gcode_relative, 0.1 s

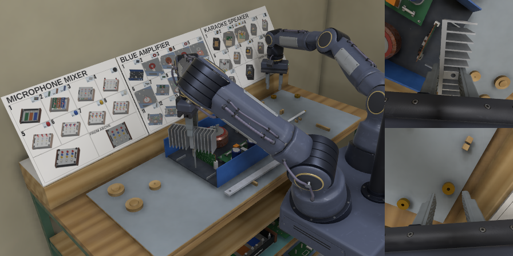R 655 -413 912, 0 0 -100, 87 49 0, 42. L 504 204 1030, 0 1 -100, -43 90 1, 29. Base. Camera -377 949 1730, 65 -55 -51, -67 -74 -6

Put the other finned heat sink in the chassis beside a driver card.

T2 G91 G1 X4.5 Y-6.7 Z-1.4 A0.3 B0.1 C-7.7 S1.3
